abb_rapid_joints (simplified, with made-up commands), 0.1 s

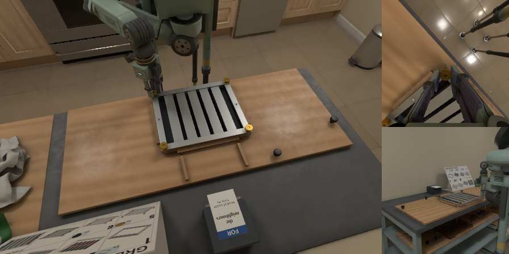R joints 116 109 -60 135 -55 96 160, 440 -177 949, 0 1 -100, -74 68 0, 23. Torso joints 584. Base. Camera 1027 -164 1556, -54 12 -84, 24 97 -1
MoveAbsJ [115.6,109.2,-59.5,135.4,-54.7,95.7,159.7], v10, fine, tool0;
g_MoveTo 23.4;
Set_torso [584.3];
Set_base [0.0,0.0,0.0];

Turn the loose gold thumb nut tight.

MoveAbsJ [114.8,107.8,-59.1,135.4,-55.2,97.1,154.6], v60, fine, tool0;
g_MoveTo 19.6;
